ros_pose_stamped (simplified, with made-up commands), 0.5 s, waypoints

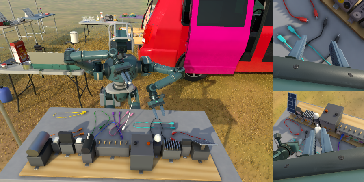R 499 -35 414, 74 30 -60, 37 -93 -1, 12. L 530 191 124, 61 17 -77, 27 -96 0, 53. Base. Camera 1381 -211 894, -83 21 -52, 24 97 2
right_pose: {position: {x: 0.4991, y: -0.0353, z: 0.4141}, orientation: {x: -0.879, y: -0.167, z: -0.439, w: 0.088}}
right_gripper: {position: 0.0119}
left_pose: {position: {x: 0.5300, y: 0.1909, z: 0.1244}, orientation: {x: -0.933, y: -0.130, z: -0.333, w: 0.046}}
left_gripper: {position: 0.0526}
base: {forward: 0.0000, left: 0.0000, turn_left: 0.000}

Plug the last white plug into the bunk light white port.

right_pose: {position: {x: 0.4321, y: -0.1071, z: 0.3114}, orientation: {x: -0.916, y: -0.163, z: -0.362, w: 0.065}}
right_gripper: {position: 0.0006}
left_pose: {position: {x: 0.5043, y: 0.0837, z: 0.1166}, orientation: {x: -0.921, y: -0.197, z: -0.328, w: 0.071}}
left_gripper: {position: 0.0896}
base: {forward: -0.0001, left: -0.0001, turn_left: 0.000}
